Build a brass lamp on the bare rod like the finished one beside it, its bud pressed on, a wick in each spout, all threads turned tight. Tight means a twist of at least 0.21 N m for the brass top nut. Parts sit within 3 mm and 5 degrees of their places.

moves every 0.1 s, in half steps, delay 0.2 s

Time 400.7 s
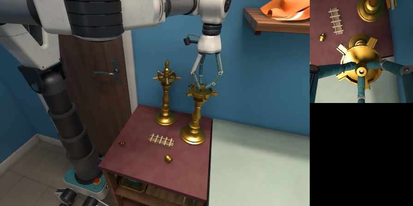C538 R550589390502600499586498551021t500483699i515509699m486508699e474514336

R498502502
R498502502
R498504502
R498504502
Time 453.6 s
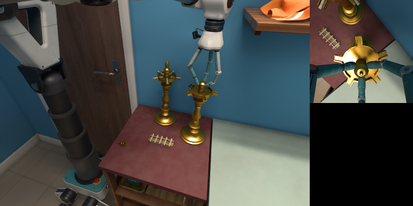C538 R551586391500600501600500500024t500482698i516509699m485510698e474499340

R498498502500508500500
R496498503500508500500
R496498503500508498500
hold
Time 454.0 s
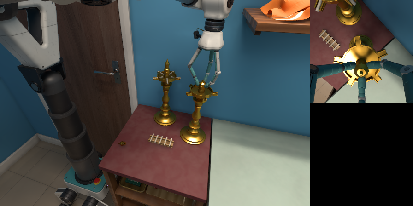C538 R551586390500600500600500495024t500482699i516509699m485510698e474498340

hold
R498498502500504500500
R496498503500500500500
hold
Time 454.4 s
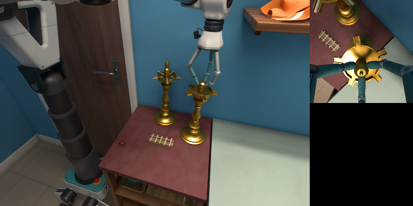C538 R551586390501600500600499493024t500482698i516509699m485510698e474498340

Rm521475487
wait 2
R496496503t501517494i473490489m519479490
R496492503t500507498i488496497m508491497
R493482504t500499500i501500500m499500500
